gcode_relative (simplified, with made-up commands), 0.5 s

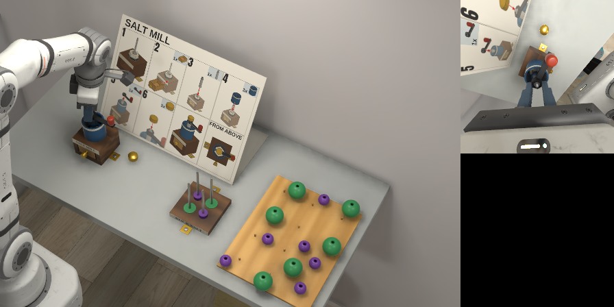R 458 97 141, -9 12 -99, -83 -56 1, 19. Base. Camera -368 -847 1563, 51 33 -79, 56 -83 2

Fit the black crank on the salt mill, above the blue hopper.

G91 G1 X0.2 Y0.0 Z-0.7 A0.1 B0.2 C0.0 S32.4
